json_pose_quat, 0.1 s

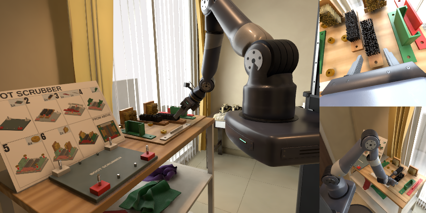R 275 -424 55, 55 -40 -73, -59 -80 0, 64. Base. Camera 417 587 314, -4 -98 -20, -100 5 -6
{"arm": {"position": [0.275, -0.424, 0.055], "rotation": [0.114, 0.884, -0.291, 0.348], "gripper": 0.064}, "base": [0.000, 0.000, 0.000]}

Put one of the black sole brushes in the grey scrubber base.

{"arm": {"position": [0.291, -0.436, 0.033]}}
